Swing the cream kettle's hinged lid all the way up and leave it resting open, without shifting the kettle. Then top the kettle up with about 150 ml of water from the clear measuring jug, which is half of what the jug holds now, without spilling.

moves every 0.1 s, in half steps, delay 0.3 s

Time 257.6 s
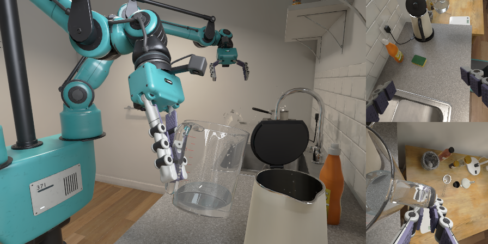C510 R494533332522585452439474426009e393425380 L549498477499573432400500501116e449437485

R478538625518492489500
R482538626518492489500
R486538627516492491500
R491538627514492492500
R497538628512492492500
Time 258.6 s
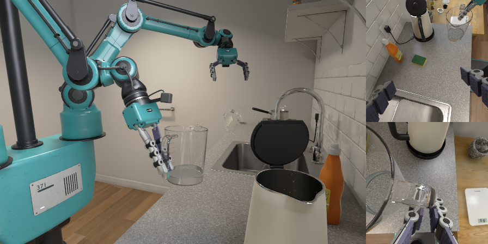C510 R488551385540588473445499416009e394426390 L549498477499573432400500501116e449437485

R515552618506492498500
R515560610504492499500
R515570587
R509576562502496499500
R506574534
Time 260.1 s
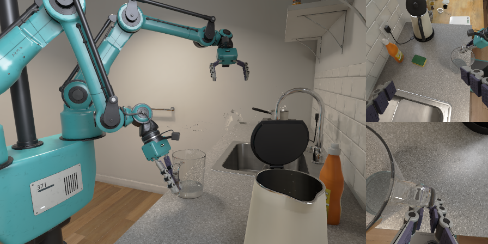C510 R493582418543588480452503412009e421447412 L549498477499573432400500501116e448437484

R498498499498500501519
hold
hold
hold
hold
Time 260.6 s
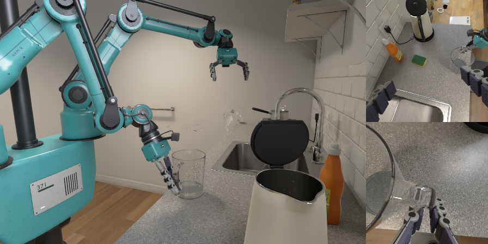C510 R493582418543588480452503412012e422447412 L549498477499573432400500501116e448437484

hold
R496494501
R490484503
R485470506
R476450509
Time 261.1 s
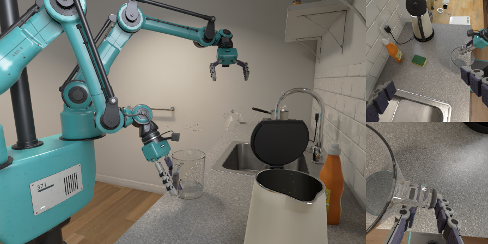C510 R493582418543588479452503412028e422447412 L549498477499573432400500501116e448437484

R466434512
R455420511
R449414504
R447422488
R449440473500500500532
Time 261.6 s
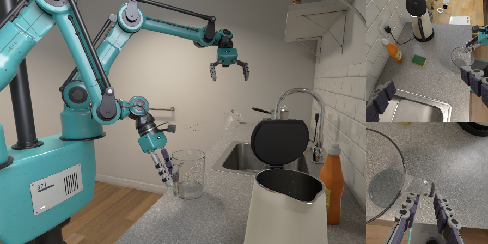C510 R488573420542588479452503412028e413439410 L549498477499573432400500501116e448437484

R455460465
R465474466
R479486477
R488492489
hold
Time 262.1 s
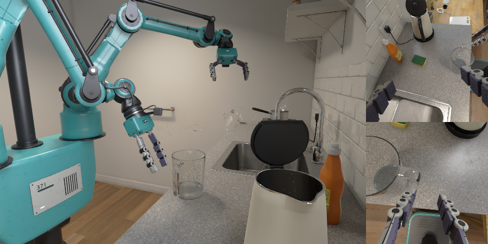C510 R478561416542588479452503412061e399430403 L549498477499573432400500501116e449437484

hold
hold
hold
hold
hold
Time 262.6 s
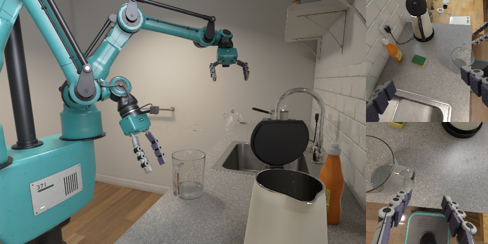C510 R477560415542588479452503412060e398429402 L549498477499573432400500501116e449437485

hold
hold
R500498500
hold
hold
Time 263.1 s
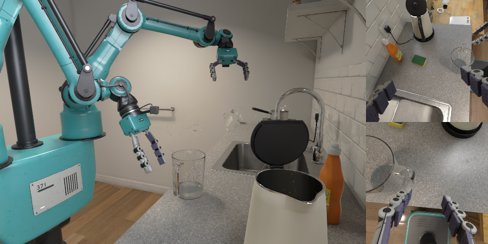C510 R477560415542588479452503412060e398429402 L549498477499573432400500501116e449437484

hold
hold
hold
hold
hold
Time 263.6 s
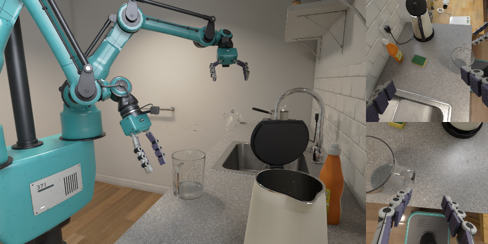C510 R478561415542588479452503412060e398429402 L549498477499573432400500501116e449437484

hold
hold
hold
hold
hold
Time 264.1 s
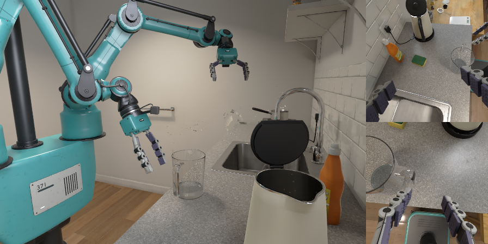C510 R478561415542588479452503412060e398429402 L549498477499573432400500501116e449437484

hold
hold
hold
hold
hold
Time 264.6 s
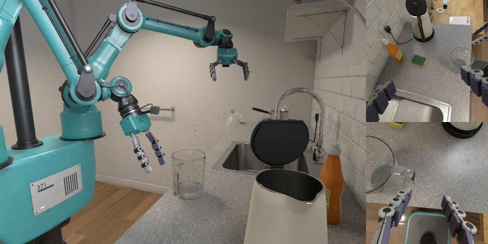C510 R478561415542588479452503412060e398429402 L549498477499573432400500501116e449437484

hold
hold
hold
hold
hold
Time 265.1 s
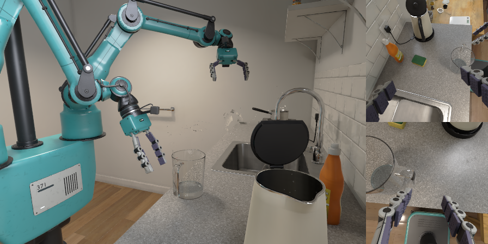C510 R478561415542588479452503412060e398429402 L549498477499573432400500501116e449437484

done
